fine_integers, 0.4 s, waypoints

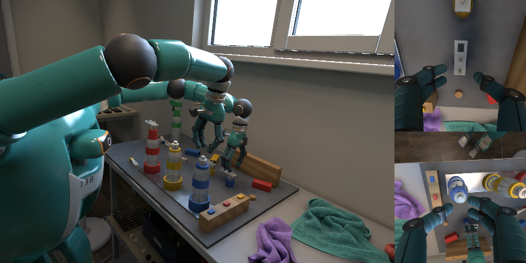R 469 83 244, -8 5 -100, -70 71 10, 24, tips 0 -21 145, 12 20 146, -12 20 146. L 587 259 103, -2 -1 -100, 71 70 -2, 45, tips 0 31 145, 12 -30 146, -12 -31 147. Base. Camera 469 -603 510, -4 95 -31, 99 7 8
46901,8321,24442,11784,-28471,-1232,2368,0,-2072,14495,1152,2030,14645,-1152,1982,14622,58708,25877,10334,-12074,-28881,264,4467,0,3124,14498,1152,-3025,14627,-1151,-3080,14654,0,0,0

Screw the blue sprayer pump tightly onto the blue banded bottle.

46895,8327,24440,11785,-28470,-1232,2371,0,-2144,14489,1152,2078,14644,-1152,2001,14615,58354,26232,6519,-12070,-28881,267,3024,0,2501,14441,1152,-2520,14569,-1151,-2518,14597,0,-4,-2
